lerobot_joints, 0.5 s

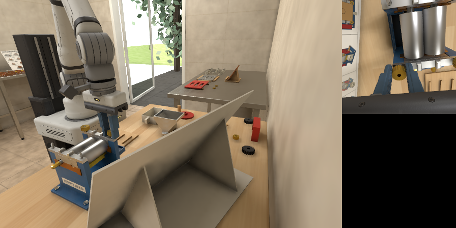R joints 30 15 117 0 48 63, 442 -221 999, 0 1 -100, -100 7 0, 23. Torso joints 498. Base. Camera 786 -554 1245, -39 83 -39, 91 41 -2
{"j1.pos": 30.1, "j2.pos": 15.4, "j3.pos": 116.8, "j4.pos": 0.4, "j5.pos": 48.0, "j6.pos": 63.4, "grip.pos": 21, "t1.pos": 497.7, "forward.pos": 0.0, "left.pos": 0.0, "turn_left.pos": 0.0}

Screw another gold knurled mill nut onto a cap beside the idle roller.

{"j1.pos": 30.1, "j2.pos": 15.7, "j3.pos": 116.7, "j4.pos": 0.6, "j5.pos": 48.3, "j6.pos": 133.8, "grip.pos": 0, "t1.pos": 497.5, "forward.pos": 0.0, "left.pos": 0.0, "turn_left.pos": 0.0}
